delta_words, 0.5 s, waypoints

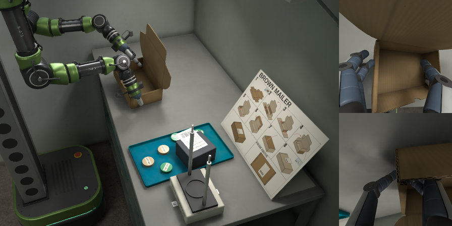R -134 988 1201, 20 94 27, -42 -16 89, 3, tips 0 -1 145, 12 19 143, -12 20 143. L -167 876 1405, 58 81 6, 36 -19 -91, 107, tips 0 65 146, 12 -64 146, -12 -53 149. Base. Camera 1814, 0 66 75, 100 0 0

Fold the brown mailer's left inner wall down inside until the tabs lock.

R away 2 tipaway 0 close 3t500526483i500487496m500490497 L left 5 down 37 away 10 tipnear 1 open 19t500510500i500490500m500483500 B500500500
